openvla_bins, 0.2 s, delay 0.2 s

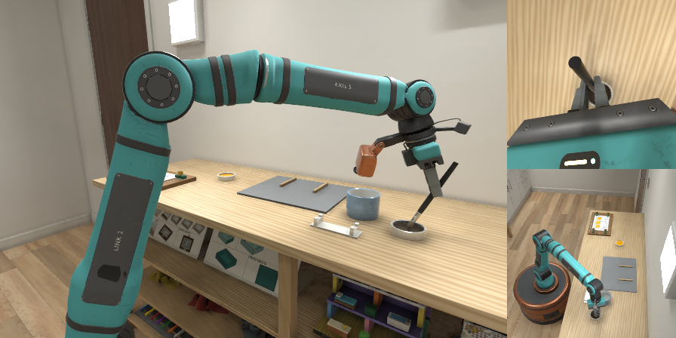R 438 51 692, 34 93 11, -33 23 -92, 11. Base. Camera 1180, -2 -97 -23

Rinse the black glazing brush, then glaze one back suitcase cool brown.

117 104 129 128 128 128 1 128 128 128
